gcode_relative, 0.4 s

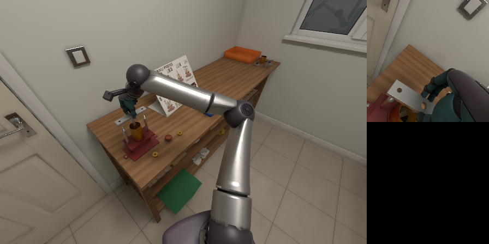R 565 233 235, 0 1 -100, 85 53 1, 25, tips 15 23 125, 24 62 126, 6 62 125, -10 43 56, -22 42 51. Base. Camera 23 133 650, 70 -19 -68, -26 -97 0

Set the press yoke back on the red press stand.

G91 G1 X-0.6 Y-1.2 Z-0.6 A0.0 B0.0 C0.0 S10.2
